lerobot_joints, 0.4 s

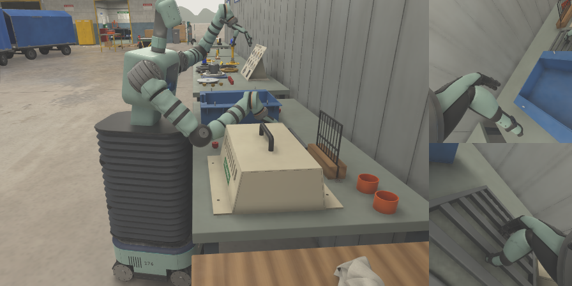R joints 51 14 -31 91 44 -101 66, 578 -24 14, 0 0 -100, 98 21 0, 44, tips 13 11 105, 18 68 105, 3 68 105. L joints 28 89 39 105 142 -135 67, 401 451 382, 0 0 -100, -100 9 0, 81, tips 13 10 103, 18 -89 104, 3 -90 105. Torso joints 183. Base. Camera 534 -1344 507, -15 92 -37, 99 16 -2
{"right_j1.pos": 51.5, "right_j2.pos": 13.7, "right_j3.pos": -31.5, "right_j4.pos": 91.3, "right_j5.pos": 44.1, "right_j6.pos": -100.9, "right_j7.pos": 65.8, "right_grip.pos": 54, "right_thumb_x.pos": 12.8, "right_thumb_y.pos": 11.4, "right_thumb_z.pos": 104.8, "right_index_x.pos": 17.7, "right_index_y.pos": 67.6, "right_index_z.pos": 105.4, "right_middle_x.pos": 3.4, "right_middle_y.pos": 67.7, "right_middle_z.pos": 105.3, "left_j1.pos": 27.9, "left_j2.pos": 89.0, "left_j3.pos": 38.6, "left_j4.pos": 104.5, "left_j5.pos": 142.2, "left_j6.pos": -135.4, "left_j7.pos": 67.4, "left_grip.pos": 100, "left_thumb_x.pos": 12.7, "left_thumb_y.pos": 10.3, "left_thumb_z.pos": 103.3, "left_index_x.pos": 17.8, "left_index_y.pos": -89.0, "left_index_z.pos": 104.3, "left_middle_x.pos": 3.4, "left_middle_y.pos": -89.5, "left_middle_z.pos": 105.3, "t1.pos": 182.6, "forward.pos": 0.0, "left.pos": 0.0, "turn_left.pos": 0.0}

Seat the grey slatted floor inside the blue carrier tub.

{"right_j1.pos": 51.8, "right_j2.pos": 12.8, "right_j3.pos": -30.3, "right_j4.pos": 93.8, "right_j5.pos": 45.7, "right_j6.pos": -105.5, "right_j7.pos": 67.5, "right_grip.pos": 35, "right_thumb_x.pos": 14.8, "right_thumb_y.pos": 34.4, "right_thumb_z.pos": 99.8, "right_index_x.pos": 17.7, "right_index_y.pos": 53.6, "right_index_z.pos": 103.4, "right_middle_x.pos": 3.4, "right_middle_y.pos": 56.7, "right_middle_z.pos": 103.3, "left_j1.pos": 27.7, "left_j2.pos": 89.0, "left_j3.pos": 38.8, "left_j4.pos": 104.6, "left_j5.pos": 142.3, "left_j6.pos": -135.5, "left_j7.pos": 67.5, "left_grip.pos": 100, "left_thumb_x.pos": 12.7, "left_thumb_y.pos": 10.3, "left_thumb_z.pos": 103.3, "left_index_x.pos": 17.8, "left_index_y.pos": -89.0, "left_index_z.pos": 104.3, "left_middle_x.pos": 3.4, "left_middle_y.pos": -89.5, "left_middle_z.pos": 105.3, "t1.pos": 182.6, "forward.pos": 0.0, "left.pos": 0.0, "turn_left.pos": 0.0}
